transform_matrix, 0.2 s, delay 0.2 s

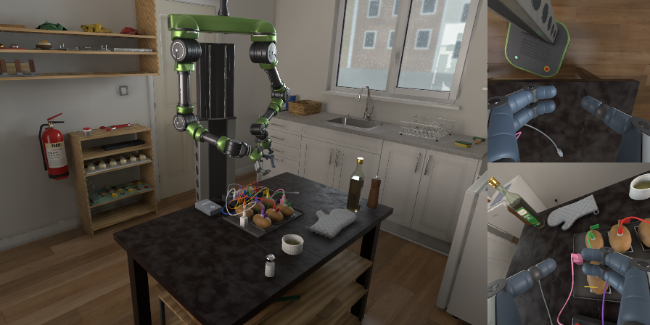R 436 132 973, 57 55 -61, 44 -83 -34, 34, tips 0 -26 130, 12 25 131, -12 25 131. L 51 276 889, -10 1 -100, -28 96 3, 34, tips 0 26 129, 12 -25 131, -12 -25 130. Base. Camera 1840 -630 1549, -87 37 -32, 39 92 2
right matrix: 0.695 0.436 0.572 0.436 0.067 -0.831 0.552 0.132 0.716 -0.345 -0.607 0.973; gripper: 0.034; thumb: 0.000 -0.026 0.130; index: 0.012 0.025 0.131; middle: -0.012 0.025 0.131
left matrix: -0.955 -0.280 -0.096 0.051 -0.282 0.959 0.008 0.276 0.090 0.034 -0.995 0.889; gripper: 0.034; thumb: 0.000 0.026 0.129; index: 0.012 -0.025 0.131; middle: -0.012 -0.025 0.130
base: 0.000 0.000 0.000

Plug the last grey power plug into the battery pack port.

right matrix: 0.526 0.653 0.545 0.400 0.341 -0.749 0.568 0.213 0.779 -0.113 -0.617 0.982; thumb: 0.000 -0.025 0.129
left matrix: -0.828 -0.496 -0.262 -0.031 -0.513 0.858 -0.003 0.300 0.226 0.132 -0.965 0.906; thumb: 0.000 0.025 0.129; middle: -0.012 -0.026 0.130
